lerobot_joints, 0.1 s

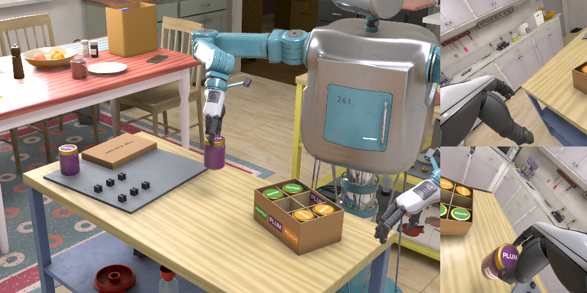R joints 83 82 -74 127 68 -62 36, 453 -323 207, 0 -1 -100, 97 23 0, 34, tips 15 12 124, 15 78 125, 6 44 63. L joints 86 44 -81 65 105 -48 -13, 647 244 172, -3 -27 -96, -87 47 -11, 84, tips 15 3 124, 21 -96 125, 4 -96 125. Torso joints 303. Base. Camera 1801 423 854, -81 -44 -40, -48 88 1
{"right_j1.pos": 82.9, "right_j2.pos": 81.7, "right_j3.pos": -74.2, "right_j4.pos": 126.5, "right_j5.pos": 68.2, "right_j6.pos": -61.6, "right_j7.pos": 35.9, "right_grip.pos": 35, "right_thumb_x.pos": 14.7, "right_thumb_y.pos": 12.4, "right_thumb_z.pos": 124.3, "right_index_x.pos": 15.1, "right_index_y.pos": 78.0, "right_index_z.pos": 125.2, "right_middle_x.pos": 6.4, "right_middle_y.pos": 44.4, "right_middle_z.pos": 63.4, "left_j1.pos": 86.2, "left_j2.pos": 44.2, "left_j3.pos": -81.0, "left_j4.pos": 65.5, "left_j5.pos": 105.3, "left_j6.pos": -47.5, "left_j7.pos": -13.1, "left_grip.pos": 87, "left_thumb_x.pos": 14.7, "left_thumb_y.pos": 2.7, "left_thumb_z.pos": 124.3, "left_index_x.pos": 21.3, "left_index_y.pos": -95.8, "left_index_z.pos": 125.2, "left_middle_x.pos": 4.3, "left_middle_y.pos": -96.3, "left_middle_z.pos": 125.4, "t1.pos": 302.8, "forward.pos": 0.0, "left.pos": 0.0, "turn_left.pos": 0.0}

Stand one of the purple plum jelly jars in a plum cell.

{"right_j1.pos": 82.7, "right_j2.pos": 73.1, "right_j3.pos": -73.6, "right_j4.pos": 130.1, "right_j5.pos": 62.0, "right_j6.pos": -68.1, "right_j7.pos": 47.0, "right_grip.pos": 19, "right_thumb_x.pos": 16.2, "right_thumb_y.pos": 37.4, "right_thumb_z.pos": 120.2, "right_index_x.pos": 17.4, "right_index_y.pos": 53.6, "right_index_z.pos": 120.0, "right_middle_x.pos": 6.4, "right_middle_y.pos": 44.4, "right_middle_z.pos": 63.4, "left_j1.pos": 86.2, "left_j2.pos": 44.3, "left_j3.pos": -81.0, "left_j4.pos": 65.5, "left_j5.pos": 105.3, "left_j6.pos": -47.5, "left_j7.pos": -13.1, "left_grip.pos": 87, "left_thumb_x.pos": 14.8, "left_thumb_y.pos": 2.6, "left_thumb_z.pos": 124.4, "left_index_x.pos": 21.2, "left_index_y.pos": -96.0, "left_index_z.pos": 125.2, "left_middle_x.pos": 4.6, "left_middle_y.pos": -96.4, "left_middle_z.pos": 125.3, "t1.pos": 302.9, "forward.pos": -0.1, "left.pos": -0.2, "turn_left.pos": 0.0}
